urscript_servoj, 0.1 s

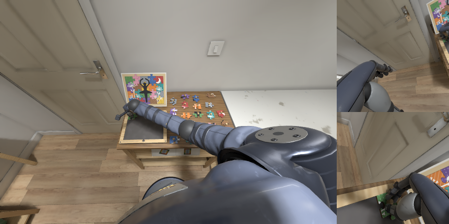R joints 37 1 -43 61 10 -54 21, 639 3 31, 3 -2 -100, 95 32 2, 6, tips 16 35 125, 25 56 126, 6 58 126, -10 42 60, -21 41 54. L joints 48 117 -36 143 89 -55 42, 351 356 385, 0 0 -100, -100 0 0, 96, tips 15 12 123, 21 -106 124, 4 -106 125, -13 -107 122, -28 -104 102. Torso joints 796. Base. Head -26 54. Camera 116 -32 698, 53 -26 -81, -44 -90 0
servoj([0.6535, 0.0117, -0.7424, 1.0595, 0.1802, -0.9414, 0.3747]) # right
rq_move(238) # right
set_thumb([0.016, 0.035, 0.125]) # right
set_index([0.025, 0.056, 0.126]) # right
set_middle([0.006, 0.058, 0.126]) # right
set_ring([-0.010, 0.042, 0.060]) # right
set_little([-0.021, 0.041, 0.054]) # right
servoj([0.8398, 2.0410, -0.6356, 2.4897, 1.5468, -0.9592, 0.7294]) # left
rq_move(0) # left
set_thumb([0.015, 0.012, 0.123]) # left
set_index([0.021, -0.106, 0.124]) # left
set_middle([0.004, -0.106, 0.125]) # left
set_ring([-0.013, -0.107, 0.122]) # left
set_little([-0.028, -0.104, 0.102]) # left
set_torso([0.796])
set_base([0.000, 0.000, 0.0000])
set_head([-0.4513, 0.9426])

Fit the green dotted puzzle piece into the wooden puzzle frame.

rq_move(224) # right
set_thumb([0.016, 0.032, 0.125]) # right
set_index([0.025, 0.060, 0.126]) # right
set_middle([0.006, 0.061, 0.126]) # right
set_little([-0.021, 0.040, 0.055]) # right
set_base([0.000, 0.000, 0.0004])
